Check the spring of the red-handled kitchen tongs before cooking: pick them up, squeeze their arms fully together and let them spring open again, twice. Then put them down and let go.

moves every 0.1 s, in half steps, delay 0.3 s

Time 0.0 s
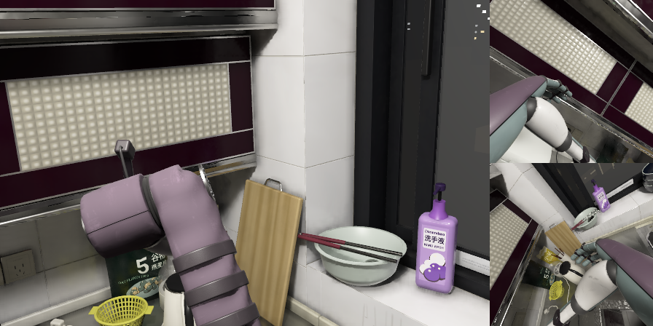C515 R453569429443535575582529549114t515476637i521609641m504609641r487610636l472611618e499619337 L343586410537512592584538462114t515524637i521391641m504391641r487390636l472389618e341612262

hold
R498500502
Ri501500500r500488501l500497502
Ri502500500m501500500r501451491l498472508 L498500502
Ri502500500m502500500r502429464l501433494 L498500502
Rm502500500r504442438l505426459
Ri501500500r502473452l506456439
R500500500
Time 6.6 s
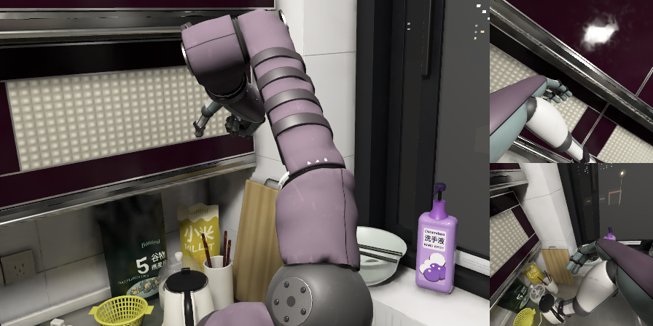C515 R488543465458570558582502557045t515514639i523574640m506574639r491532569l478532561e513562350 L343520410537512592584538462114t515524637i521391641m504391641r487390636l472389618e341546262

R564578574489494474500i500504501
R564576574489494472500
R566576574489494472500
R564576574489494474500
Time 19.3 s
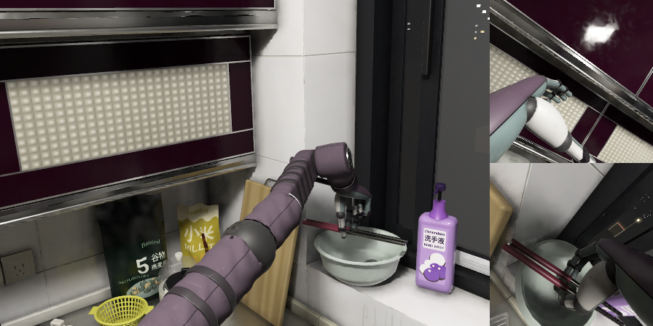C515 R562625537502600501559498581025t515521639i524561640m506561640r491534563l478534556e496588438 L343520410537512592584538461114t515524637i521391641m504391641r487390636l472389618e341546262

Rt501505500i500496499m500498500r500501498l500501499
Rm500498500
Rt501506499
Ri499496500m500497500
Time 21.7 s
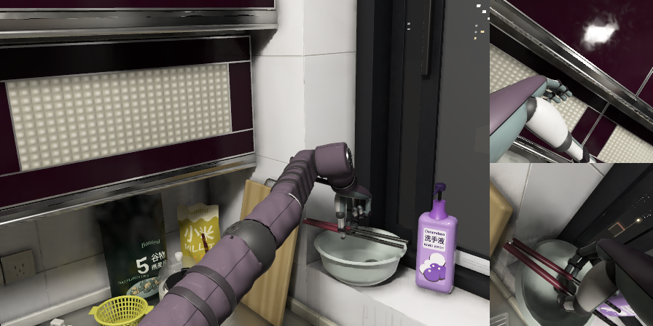C515 R562625537502600501559498581033t515517639i524565640m506565640r491532568l478532561e496588438 L343520410537512592584538461114t515524637i521391641m504391641r487390636l472389618e341546262

Rt500504500m500497499r500501497
Rt500505500i500497500r500501497l500501497
Ri500497499m500497499r500501497l500501497
Rt500505500i500496499m500497500r500501497
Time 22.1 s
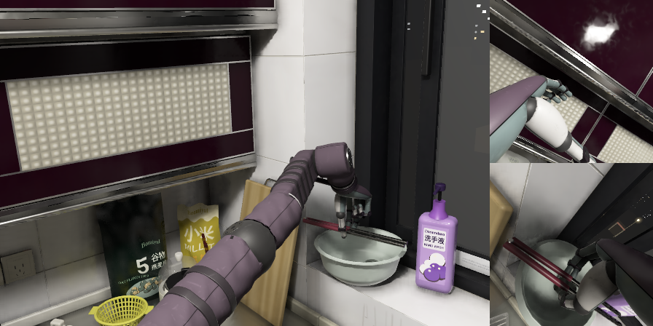C515 R562625537502600501559498581027t515520639i523562640m506562639r491533563l477534556e496588438 L343520410537512592584538461114t515524637i521391641m504391641r487390636l472389618e341546262

Rm500496500r500501498l500501498
Rt500505499i499496499r500502498
Rt500506499i499496499m500496499
Rt501507499
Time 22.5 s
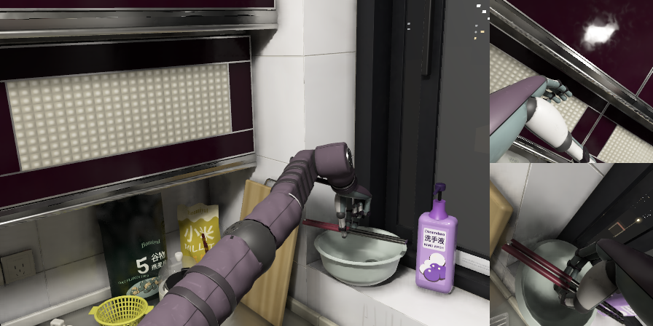C515 R562625537502600501559498581022t515522639i524560640m507560640r491535559l477535553e496588438 L343520410537512592584538461114t515524637i521391641m504391641r487390636l472389618e341546262

hold
Ri500496499
hold
hold
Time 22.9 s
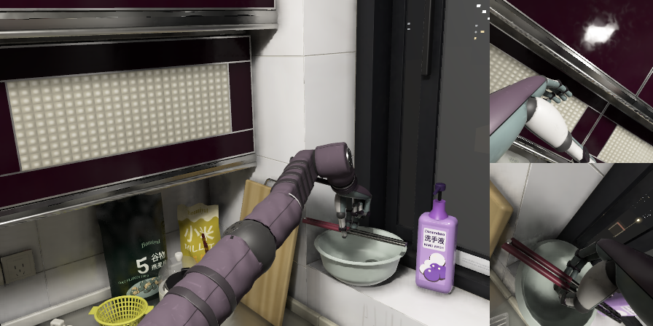C515 R562625537502600501559498581021t515522639i523559640m507559640r491536558l477536552e496588438 L343520410537512592584538461114t515524637i521391641m504391641r487390636l472389618e341546262

Rt500504499i499498499m500498499
Rt500501500i499500500m500499500
Rt500498500i500502500m500502500
Rt500496500i500504500m500504500
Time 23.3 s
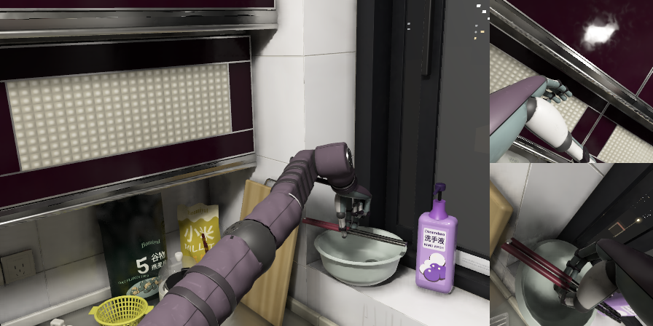C515 R562625537502600501559498581021t515522639i524559640m507559640r491536558l477536552e496588438 L343520410537512592584538461114t515524637i521391641m504391641r487390636l472389618e341546262

Rt500496500i500504500m500505500
hold
Ri500501500
hold
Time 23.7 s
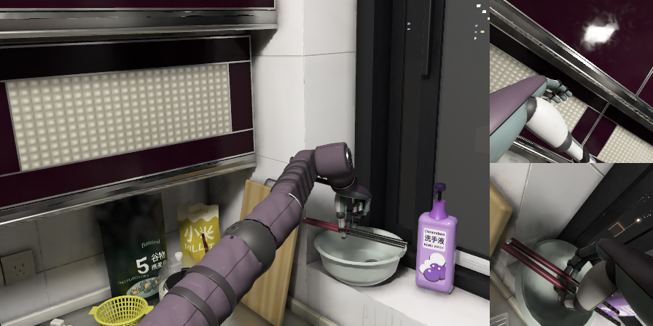C515 R562625537502600501559498581032t515516640i524564640m507564640r491536558l477536552e496588438 L343520410537512592584538461114t515524637i521391641m504391641r487390636l472389618e341546262

Rm500499499
Rt501502499
Rt501503499m500498499
Ri500499499
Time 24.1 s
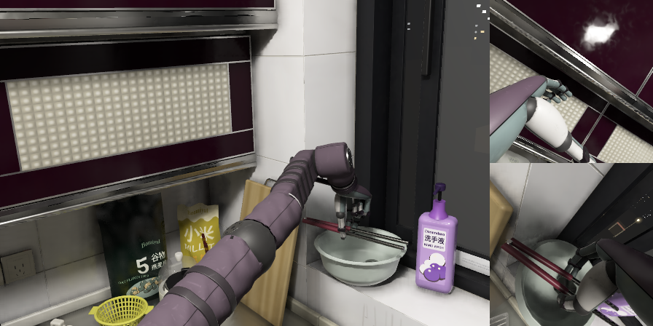C515 R562625537502600501559498581035t515515640i524566640m507566640r491536558l477536552e496588438 L343520410537512592584538461114t515524637i521391641m504391641r487390636l472389618e341546262

hold
Rt500503500
hold
R498506498
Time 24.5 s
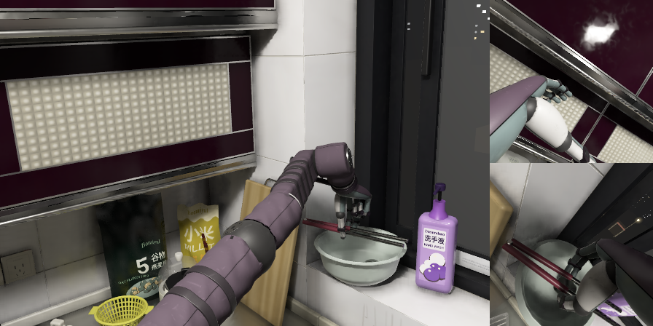C515 R562625537502600501559498581034t516516639i524565640m507565640r491536558l477536552e496588438 L343520410537512592584538461114t515524637i521391641m504391641r487390636l472389618e341546262

R498522498t499502500m500498499
R498534498
R498540496
R498532496
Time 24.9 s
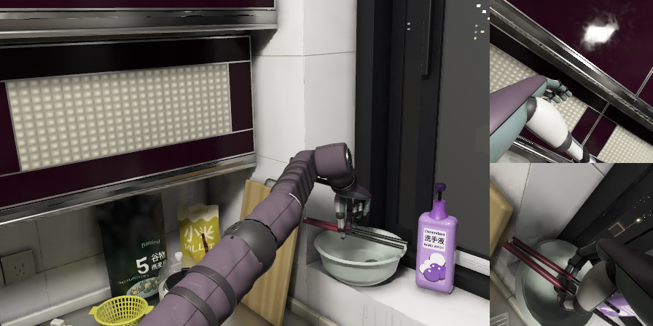C515 R562627537502600501559498581033t516517639i524565640m507565640r491536558l477536552e497588437 L343520410537512592584538461114t515524637i521391641m504391641r487390636l472389618e341546262

hold
hold
Ri500500501m500498500
hold
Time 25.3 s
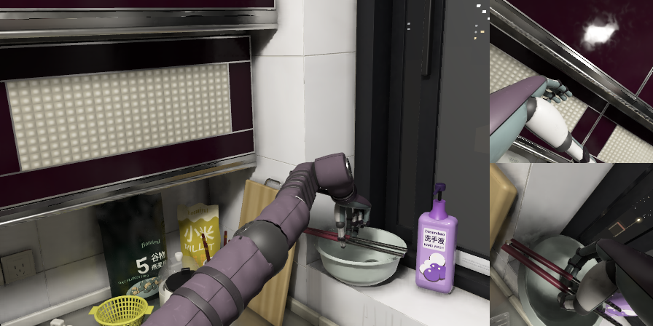C515 R562633537502600501559498581033t515517639i524565640m507564639r491536558l477536552e501587433 L343520410537512592584538461114t515524637i521391641m504391641r487390636l472389618e341546262

hold
Rt500501500i500502500m499502500r500499503l500499502
Rt500501500m499503500r500498506l500498505
Rt500500499i500502500m499503500r500498506l500498505
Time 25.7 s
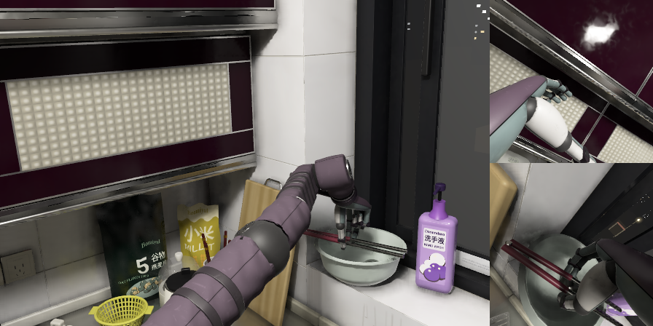C515 R562633537502600501559498581033t515517639i524565641m507564640r491536558l477536552e502587433 L343520410537512592584538461114t515524637i521391641m504391641r487390636l472389618e341546262

Rt500500499i500501500r500499507l500499506
Rt500501500r500498506l500498505
Rt500501501
Rr500499502l500499502
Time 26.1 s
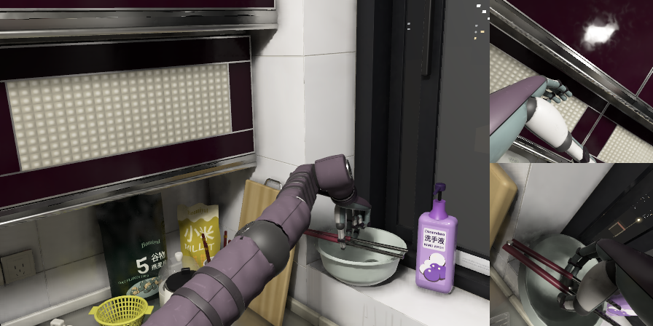C515 R562633537502600501559498581037t515516639i524568641m506568640r491534564l478533558e502587433 L343520410537512592584538462114t515524637i521391641m504391641r487390636l472389618e341546262

hold
Rr500500501
hold
hold
